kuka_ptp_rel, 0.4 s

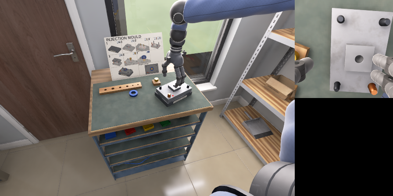R joints 122 50 -127 106 -73 16 -53, 743 -385 124, 0 1 -100, -97 -26 0, 100, tips 0 -63 177, 15 59 178, -15 60 178. Torso joints 657. Camera 134 -34 618, 69 -22 -69, -31 -95 0

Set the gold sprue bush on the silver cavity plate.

PTP_REL {A1 -3.38, A2 -8.08, A3 0.11, A4 -11.11, A5 1.67, A6 3.24, A7 -2.02}
GRIP(72.6)
SET_thumb({thumb_x 0.0, thumb_y 10.2, thumb_z 0.0})
SET_index({index_x 0.0, index_y -14.1, index_z 0.0})
SET_middle({middle_x 0.0, middle_y -13.5, middle_z 0.0})
